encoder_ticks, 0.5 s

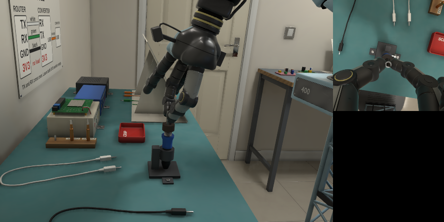R joints 52 42 78 133 102 -49 -19, 590 69 1001, 30 -3 -95, 10 -99 7, 5, tips 0 -16 175, 30 110 169, 0 12 177, -30 110 168. Torso joints 522. Camera 717 628 1186, -19 -93 -31, -98 18 6
2645,2531,2935,3559,3206,1494,1830,5,0,-16,175,30,110,169,0,12,177,-30,110,168,522

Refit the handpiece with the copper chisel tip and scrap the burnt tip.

2677,2519,2981,3550,3253,1476,1792,0,0,-1,168,30,102,173,0,-12,165,-30,99,175,522
